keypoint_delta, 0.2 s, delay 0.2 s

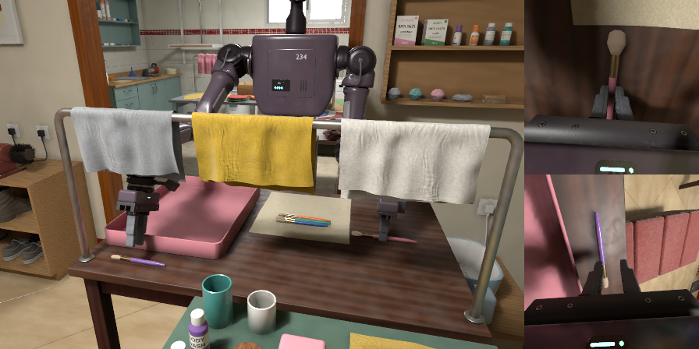R -308 451 751, -10 91 -40, -23 -41 -88, 25. L 329 496 854, 0 100 0, 29 0 96, 10. Base. Camera 510, 0 35 94, 100 0 0

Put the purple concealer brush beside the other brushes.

R500503498501501505501503504 L500500500499500496501500504
